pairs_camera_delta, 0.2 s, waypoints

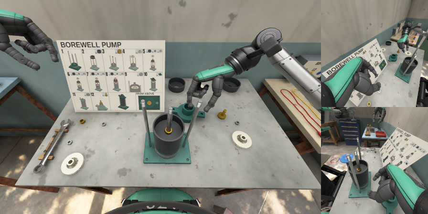R 119 -5 387, -19 92 34, -94 -27 21, 20, tips 15 22 125, 15 71 126, 7 44 74, -9 41 66, -21 39 60. L -287 -114 304, 44 78 45, -58 63 -52, 16, tips 15 -25 124, 16 -69 126, 6 -43 74, -10 -40 66, -22 -40 59. Base. Head 0 45. Camera 473, 0 -63 -78

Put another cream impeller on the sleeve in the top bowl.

R: position x=+48 y=+8 z=+27 rotation rx=+0.1 ry=+0.1 rz=-0.2 grip=+1 thumb thumb_x=+1 thumb_y=+0 thumb_z=+0 index index_x=+0 index_y=+0 index_z=+0 middle middle_x=+0 middle_y=+0 middle_z=+0 ring ring_x=+0 ring_y=+0 ring_z=+0 little little_x=+0 little_y=+0 little_z=+0 | L: position x=+0 y=+0 z=+0 thumb thumb_x=+0 thumb_y=+0 thumb_z=+0 index index_x=+0 index_y=+0 index_z=+0 middle middle_x=+0 middle_y=+0 middle_z=+0 ring ring_x=+0 ring_y=+0 ring_z=+0 little little_x=+0 little_y=+0 little_z=+0 | base forward=+0 left=+0 turn_left=+0.0 | head pan=-0.1 tilt=-0.1
